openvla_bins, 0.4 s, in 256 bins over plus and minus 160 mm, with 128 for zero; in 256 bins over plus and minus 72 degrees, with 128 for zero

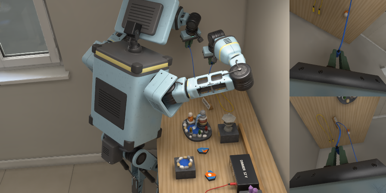R 371 -191 1931, 5 50 87, -99 13 -2, 11. L 262 -309 2108, -5 53 85, -94 27 -22, 11. Base. Camera 1398, -10 -79 -60

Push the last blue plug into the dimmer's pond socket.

128 128 128 128 128 128 0 128 128 128 128 128 128 0 121 128 109
